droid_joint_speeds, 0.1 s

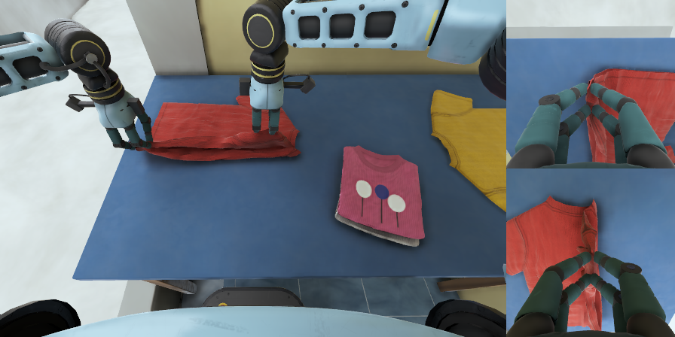R joints 116 13 -115 83 118 -76 -119, 493 -25 107, 1 0 -100, -100 1 -1, 0, tips 18 -6 132, 19 10 133, -19 5 132, -19 -4 131. L joints 114 58 -116 105 -79 83 42, 469 273 79, 0 0 -100, 100 -1 0, 0, tips 18 6 132, 19 -10 132, -19 -5 133, -19 9 133. Torso joints 591. Base. Head 0 56. Camera 125 1 478, 56 0 -83, 0 -100 0

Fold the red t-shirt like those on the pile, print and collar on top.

[0.07, 0.11, 0.03, 0.32, -0.03, 0.04, 0.20, 1.00, 0.000, 0.000, 0.000, 0.000, 0.000, 0.000, 0.000, 0.000, 0.000, 0.000, 0.000, 0.000, 0.04, 0.09, 0.01, 0.12, -0.01, 0.05, 0.04, 1.00, 0.000, 0.000, 0.000, 0.000, 0.000, 0.000, 0.000, 0.000, 0.000, 0.000, 0.000, 0.000, 0.000, 0.000, 0.000, 0.00, 0.00, 0.00]
